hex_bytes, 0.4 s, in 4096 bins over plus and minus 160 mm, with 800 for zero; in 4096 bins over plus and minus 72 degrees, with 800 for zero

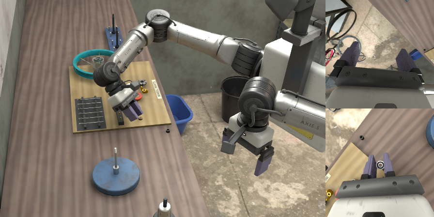R -55 901 1173, 60 73 -33, -48 0 -88, 20. L 230 689 748, 0 100 0, -64 0 77, 94. Base. Camera 1830, 3 60 80, 100 -5 0

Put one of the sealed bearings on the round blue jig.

A0ECCE745800800800FF5800800800800800800000800800800
